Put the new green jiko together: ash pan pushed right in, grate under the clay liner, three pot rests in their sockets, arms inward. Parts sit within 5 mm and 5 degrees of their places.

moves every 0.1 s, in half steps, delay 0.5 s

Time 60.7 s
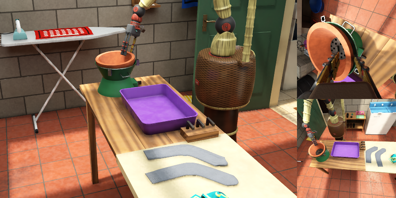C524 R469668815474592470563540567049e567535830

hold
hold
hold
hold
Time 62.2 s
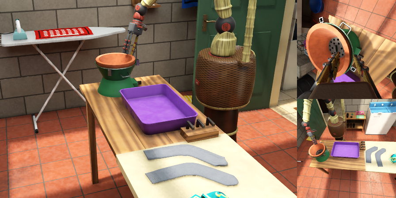C524 R472667818474592470563540567049e569534831

R534446446500504500500
R530476411499506498500
R524496392497506499500
R520500389496506502500
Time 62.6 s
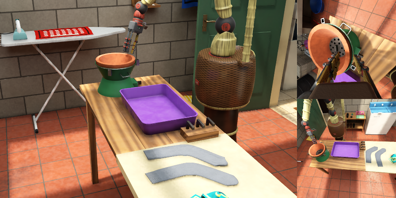C524 R473661819473592470563540567048e575530831

R525504391496506502500
R526504393496506502500
R527506395496506502500
R525508396496506502500
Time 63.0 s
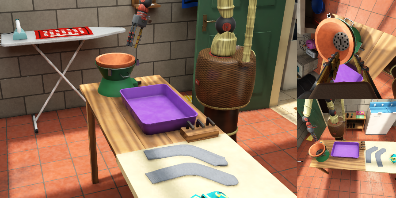C524 R480653806473592471565540565048e583526825

R527510395496506500500
R525512396497506499500
R521514397496506502500
R516514395493504505500
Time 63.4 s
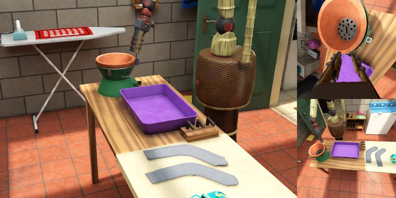C524 R484654783471591471568541561036e585525817

R512514395493504505500
R512512395493506505500
R519516396494506502500
R526518398496506500500
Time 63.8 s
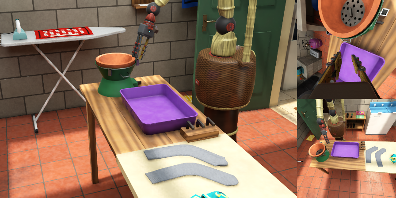C524 R489657761469591472571542557036e585526808

R532518402497506499500
R539518403501506497500
R547520406502506495500
R553522410503508492500
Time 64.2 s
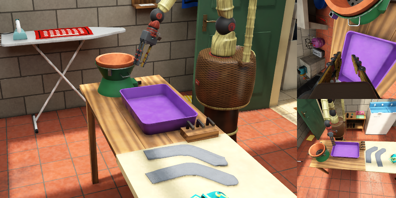C524 R492661738465589471572546553036e582529797

R557524415504508490500
R561524418504506490500
R566526420506506489500
R571526422507508486500
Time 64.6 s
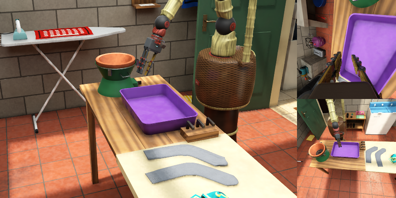C524 R499666716465590473575544550035e582533785

R574524425509508485500
R573524427511506485500
R576524428511506485500
R577524430511508485500
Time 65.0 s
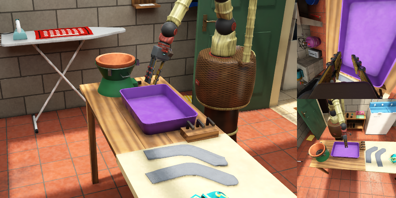C524 R511672698470593478580537547036e583539772

R577524430511508485500
R577524430511508485500
R574524429512508486500
R569522427510506487500
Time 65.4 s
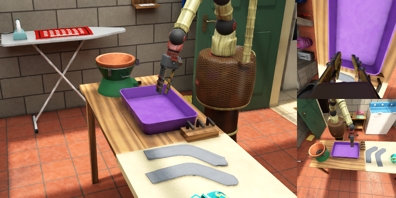C524 R527678681479597488586524545035e586547759

R561520433509506490500
R550516444505506491500
R534510457502504495500
R521506472501502497500
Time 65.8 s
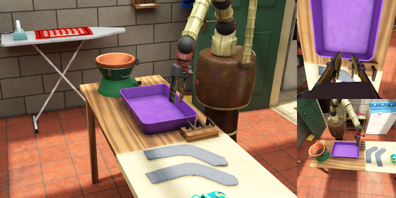C524 R543684665490599498591510541036e589558745

R510500487
hold
hold
hold
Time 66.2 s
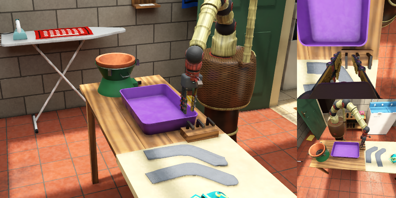C524 R555689651497600505593501537035e591570735

hold
hold
R500496504
R498496505
